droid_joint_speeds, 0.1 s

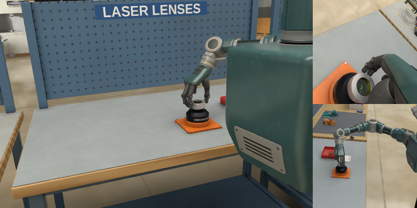R joints 94 48 -98 77 128 -71 -70, 575 -167 95, -1 -1 -100, -4 100 -1, 67, tips 15 6 124, 23 87 126, 7 87 125, -10 40 66, -22 39 59. Torso joints 650. Base. Camera -269 458 432, 84 -44 -31, -48 -88 -4

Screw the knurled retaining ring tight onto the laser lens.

[-0.09, -0.76, 0.02, -1.07, 0.04, -1.48, -1.92, 0.31, 0.000, 0.000, 0.000, 0.000, 0.000, 0.000, 0.000, 0.000, 0.000, 0.000, 0.000, 0.000, 0.000, 0.000, 0.000, 0.003, 0.000, 0.000, 0.00]
